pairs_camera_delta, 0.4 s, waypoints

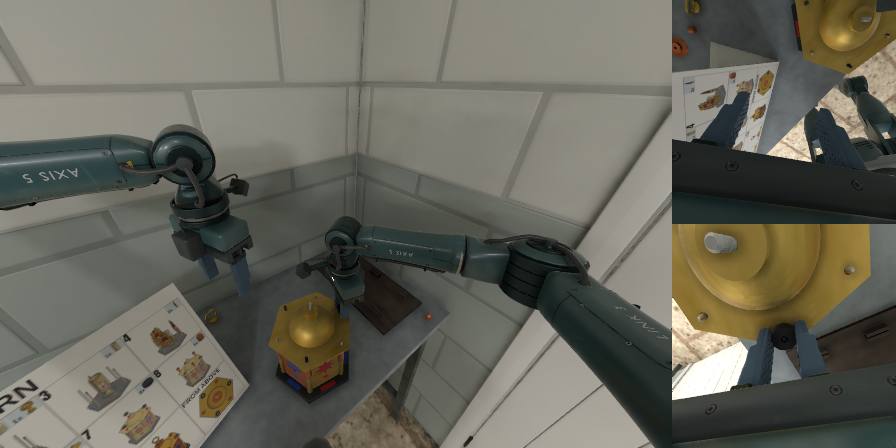R 14 200 557, -1 85 53, -39 -49 78, 23. L -183 93 391, -1 85 53, 89 25 -39, 68. Base. Camera 619, 0 -85 -53

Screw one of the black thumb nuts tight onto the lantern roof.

R: position x=+2 y=+0 z=-1 rotation rx=-0.1 ry=+47.5 rz=+28.9 grip=-7 | L: position x=+0 y=+0 z=+0 | base forward=+0 left=+0 turn_left=+0.0
